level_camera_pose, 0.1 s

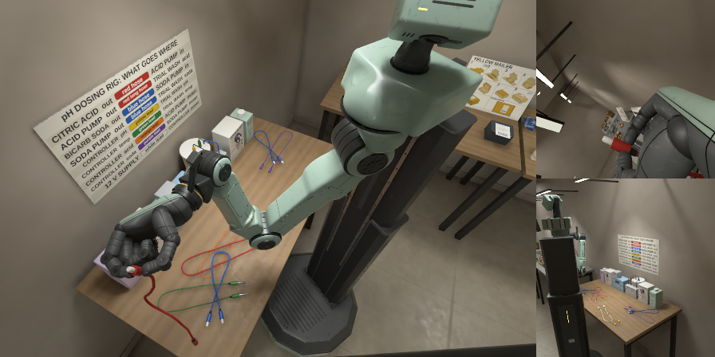R -197 472 162, 15 0 -99, -99 9 -15, 3, tips 23 40 129, 24 69 130, 8 54 76, -14 52 68. Base. Camera 1976, 2 78 62, 100 -3 0
R451618291515500401401509485003t500500500i500500500m500500500r500500500 B500500500

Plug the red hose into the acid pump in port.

R451618291515500401401509485000t501505498i501496498m500499500 B514500504
